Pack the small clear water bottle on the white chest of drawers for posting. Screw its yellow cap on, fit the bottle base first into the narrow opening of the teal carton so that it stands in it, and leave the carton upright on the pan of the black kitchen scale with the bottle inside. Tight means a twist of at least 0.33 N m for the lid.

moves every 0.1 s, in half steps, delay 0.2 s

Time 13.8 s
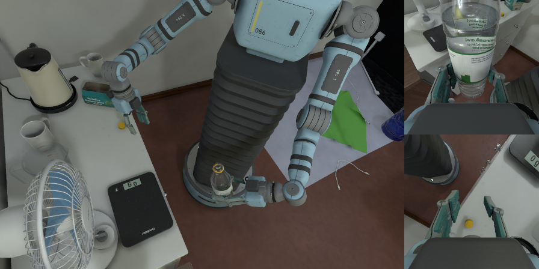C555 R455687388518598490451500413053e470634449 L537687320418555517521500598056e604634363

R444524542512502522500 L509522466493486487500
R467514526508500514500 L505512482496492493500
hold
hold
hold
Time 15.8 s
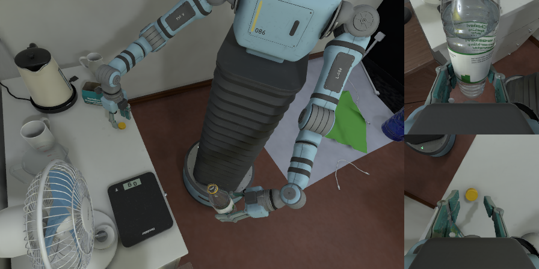C555 R439700399501600500450500413053e471636449 L539694311424565505509504600056e602630359

R501510501
hold
R501500501
hold
hold
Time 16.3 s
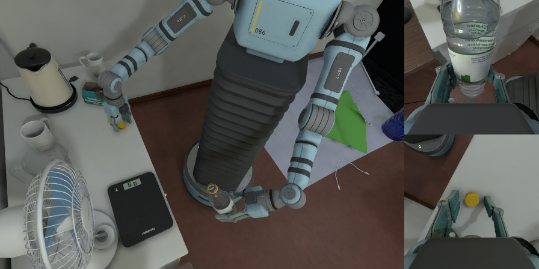C555 R439704399500600500450500413053e472637448 L539694311424565505509504600056e602630359

R500504500
R499508501
R500510503
R501510501
R501500501
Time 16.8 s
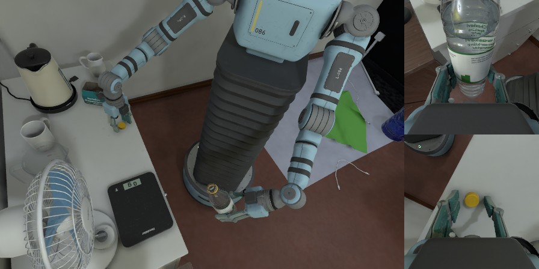C555 R439705399500600500450500413053e473637448 L539694311424565505509504600056e602630359

L499500501
hold
hold
hold
hold
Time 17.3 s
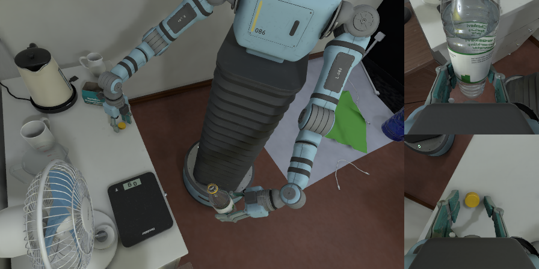C555 R439705399500600500450500413053e473637448 L539694311424565505509504600056e602631360

R500498500
R500498500500500500490
R500498500500500500471
R501498501
hold
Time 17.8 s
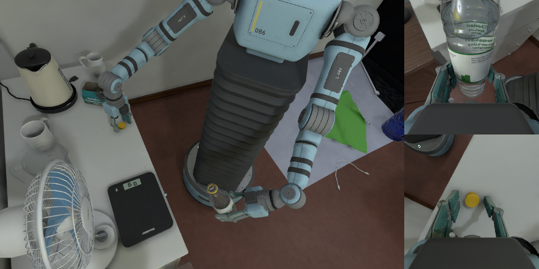C555 R439705399500600500450500413053e473637448 L539694311424565505509504600056e602631360

hold
hold
R501500501500500500493
hold
hold
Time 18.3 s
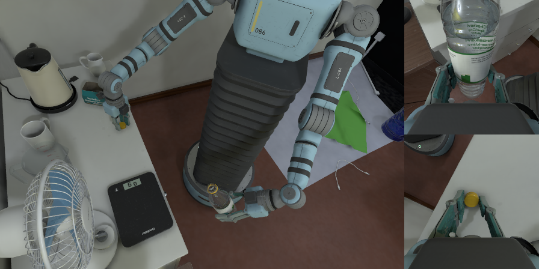C555 R439705399500600500450500413030e473637448 L539694311424565505509504600056e602631360

R500486500500500500490 L500498500500500500490
R503470494499498499500
R512452478496488496500
R524440455493480493500
R542434428490468490500 L503496500500500500504
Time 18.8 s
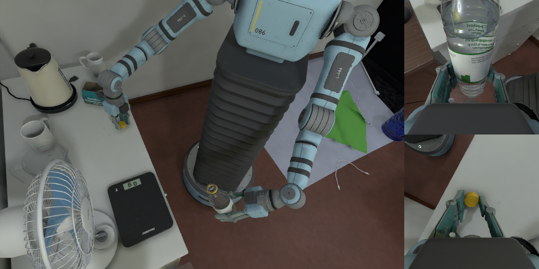C555 R439702398500600500451500413030e472636449 L539694311424565505509504600055e602630359

R555438410489458486500
R564442399486452485500
R570446393483450485500
R574450392481450485500
R577454395481450485500 L500498500
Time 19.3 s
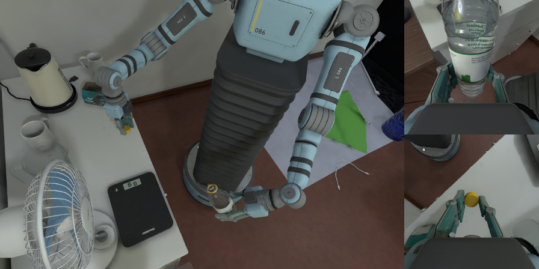C555 R452685377512599492483494402030e474636432 L539694311424565505509504600054e602631360

R578452396479450487500
R575450399481452488500
R572442404479452489500
R572434407480452491500
R575428413479452492500
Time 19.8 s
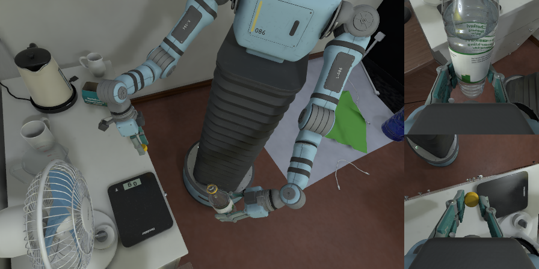C555 R471672350529595486526478406030e483631408 L539694311424565505509504600054e602630359

R577428419480454494500
R586430425482454495500
R593436429482454498500
R602448439484454501500
R611458445486454502500
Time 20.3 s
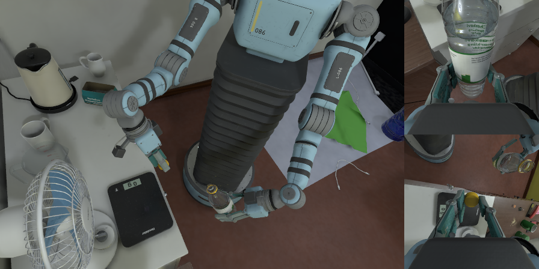C555 R490656330540591486558463427030e491619391 L539694311424565505509504600054e602630359

R603474458487460504500
R587488470490470504500
R560500482494482503500
R531508492496492501500
hold
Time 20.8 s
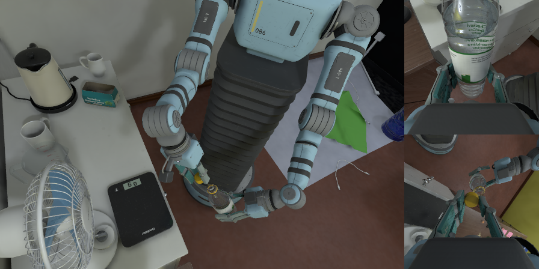C555 R518647316541591492582459460030e508605378 L539694311424565505509503600054e602630359

hold
R499500501
hold
hold
hold
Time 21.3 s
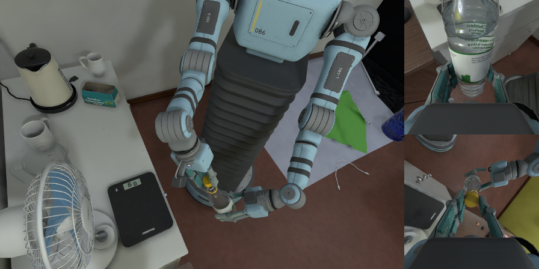C555 R520648315541591492583459462030e509606378 L539694311424565505509504600054e602630359

R501504499
R504512496
R509516495
R509518495
R507514496500500500500
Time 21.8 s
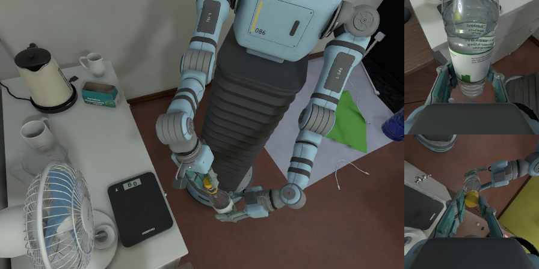C555 R520650315541591492583459462030e509605378 L539694311424565505509504600054e602630359

R504510499
R503504500
hold
hold
hold
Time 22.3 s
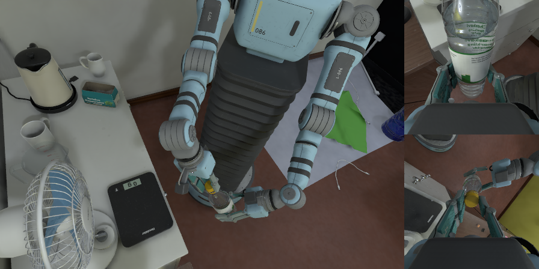C555 R522653314541591492583459462030e510604378 L539694311424565505509503600054e602630359

hold
R501498501
R501498504
hold
hold
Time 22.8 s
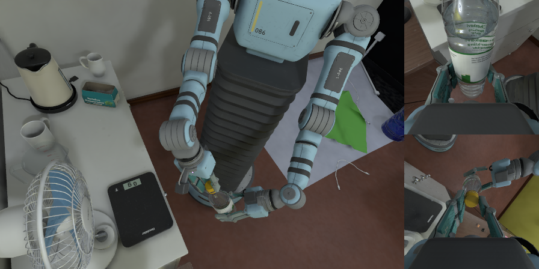C555 R522653314541591492583459462030e510604378 L539694311424565505509504600054e602630359

hold
L501498501500500500507
hold
L501498501500500500492
R500498500
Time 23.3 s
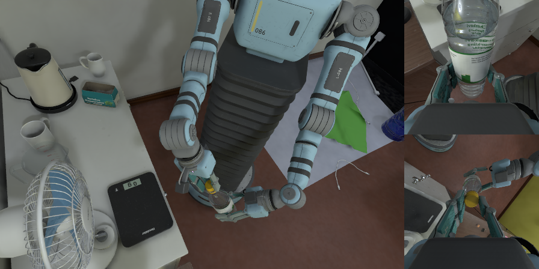C555 R522653314541591492583459462030e510605378 L539694311424565505509504599054e602630359

hold
hold
hold
L500498500500500500504
hold
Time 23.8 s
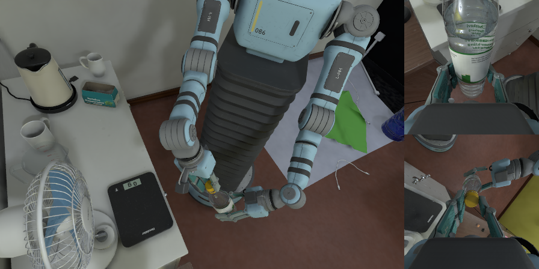C555 R522653314541591492583459462030e510604378 L539694311424565505509504600053e602631360

hold
hold
hold
hold
hold
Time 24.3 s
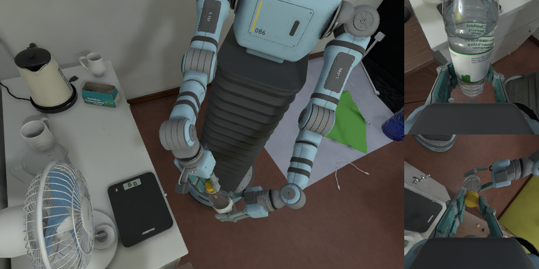C555 R522653314541591492583459462030e510604378 L539694311424565505509503600053e602630359

hold
hold
hold
L500496500499500501506
hold
L501498501500500500492
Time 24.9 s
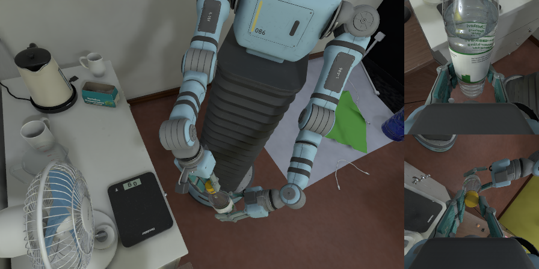C555 R522653314541591492583459462030e510604378 L539694311424565505509504600053e602630359

hold
hold
hold
hold
hold
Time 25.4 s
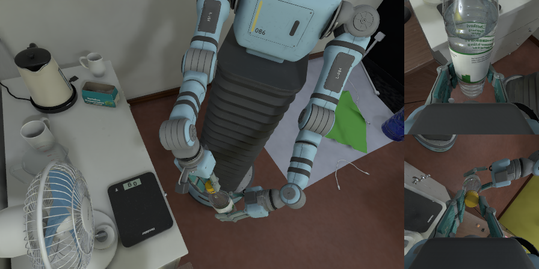C555 R522653314541591492583459462030e510604378 L539694311424565505509504599053e602630360

hold
hold
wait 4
R501500501509518497500
R501500501526558495500
R501500501540590493500
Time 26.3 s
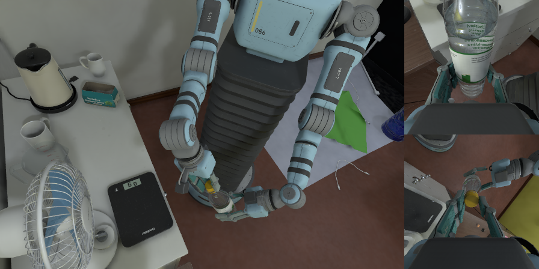C555 R522653314541591492582459461030e510604378 L539694311424565505509504599052e602630360

R501502501547602491500
R503502503548604490500
R503502503548606490500
R503502503548606490500
R501500501548606490500
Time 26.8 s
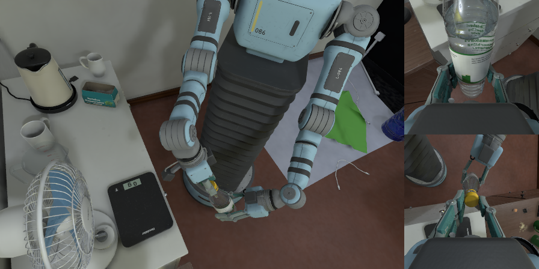C555 R522654314541591492511486402030e510605378 L539694311424565505509504599052e602631360

R500498500548604490500
R501500501547604491500
R500500503547602491500
R501502501548604490500
R501502501548604490500
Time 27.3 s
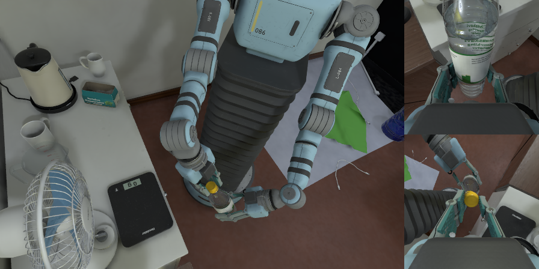C555 R522654314541591492427528437030e510605378 L539694311424565505509504599052e602630360

R501502501547606491500
R501500501547604491500
R501502501548606490500
R500502500544596491500
R500502500536580494500
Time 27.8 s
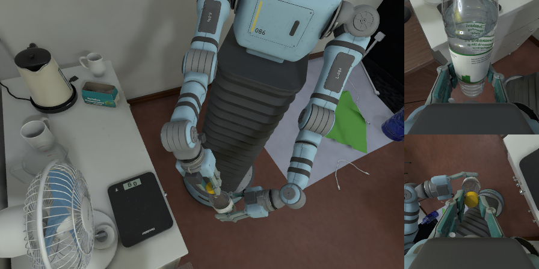C555 R523655314542590492416542535030e510604378 L539694311425565505509503600052e602630359

R500500500530566497500
R500500500527560497500
R500500500526560495500
R500500500524558496500
R500500500524560496500 L501496501500500503500
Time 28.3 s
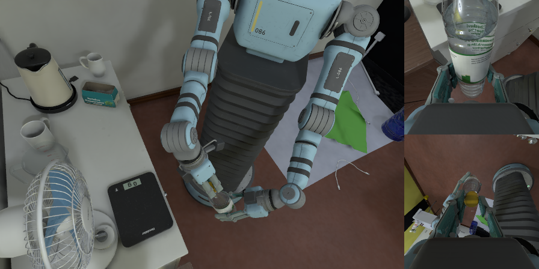C555 R523655314542591493458526587030e510604377 L539694311425566505509504599052e602630359

R501502499526560495500
R501502499526560495500
R500502497524560496500
R500502497524558496500
R500502497524560496500
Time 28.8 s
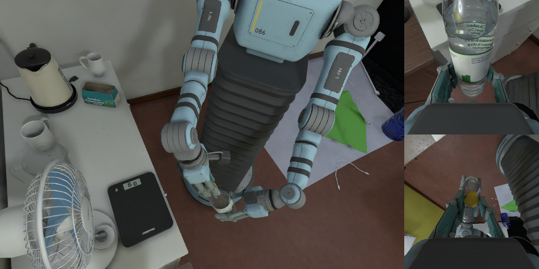C555 R523655314542591493504506600030e510603377 L539694311425565505510504599052e602630360

R499502499524560496500
R500502500524560496500
R500502497524560496500
R500502497524560496500
R500502497523560498500
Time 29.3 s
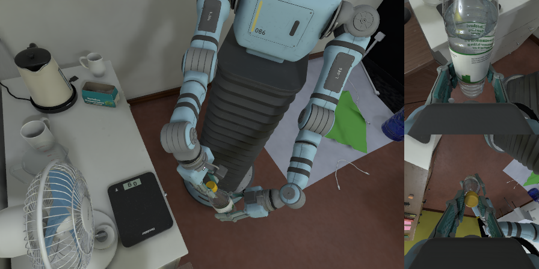C555 R523655314542590493554481582030e510603377 L539694311424565505510505599052e602631360

R500502497526562498500
R500502497526560498500
R499502499524558499500
R500502500518550499500
R500502500510526502500
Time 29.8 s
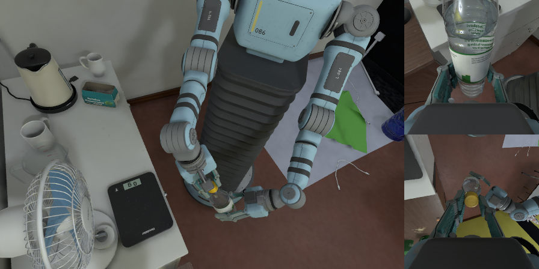C555 R523655314543590493585463537030e510602377 L539694311424565505510504599052e602631360

R500502500503508503500
hold
hold
R500502500498500504514
hold
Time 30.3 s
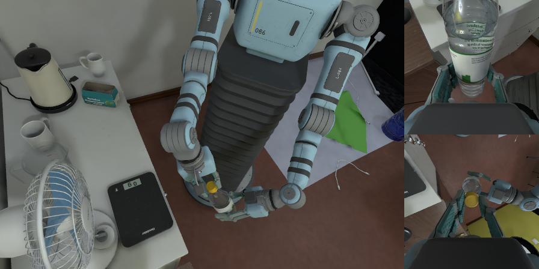C555 R523655314543590492589459519030e510604378 L539694311424565505510504599052e602631360

hold
hold
R500498500490480501500
R500498500473442503500
R499498501459410509500
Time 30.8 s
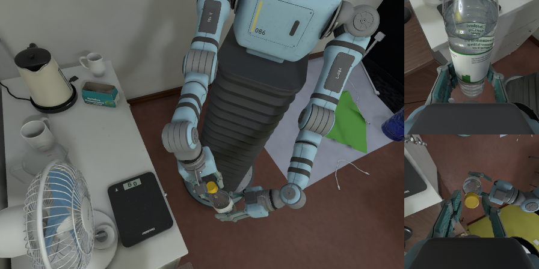C555 R523655314541591492589462525044e510604378 L539694311424565505509504599052e602631360

R500500503452396510500 L500498500
R501500501452394510500
R501500501453396509500
R501498501453394509500
R500498503453398509500
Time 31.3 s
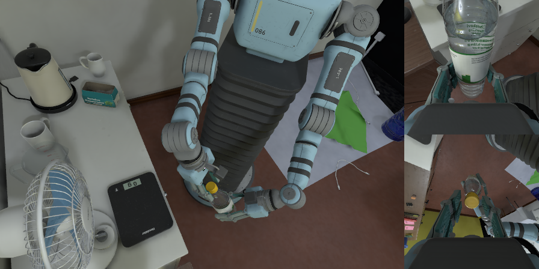C555 R523655314541591492534493594044e510604378 L539694311424565505509504599052e602630359

R500498503453398509500
R500500503452396510500
R500498500452394510500
R501498501452396510500
R501498501452394510500
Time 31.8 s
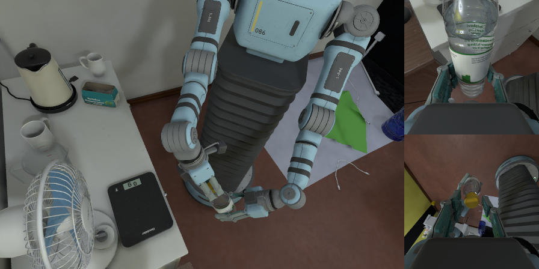C555 R523655314541591492453529583044e510605378 L539694311424565505509504599052e602630359

R501500501452396510500
R499498501453396509500
R499500501454398510500
R499500501462414509500
R501500501479452504500
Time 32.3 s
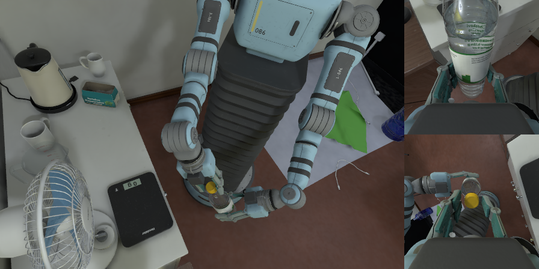C555 R523655314541591492410540484044e510604378 L539694311424565505509504599052e602630359

R501498501493486501500
hold
R501498501500502500476
hold
R500500503500500500500
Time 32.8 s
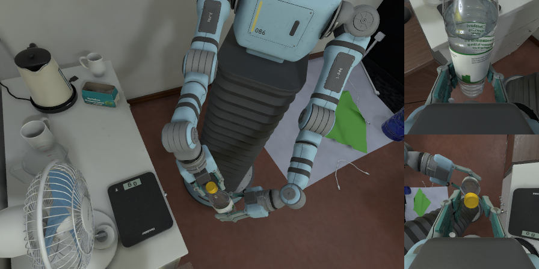C555 R523655314541591492415535462042e510605378 L539694311424565505509504599052e602630359

hold
hold
hold
hold
hold
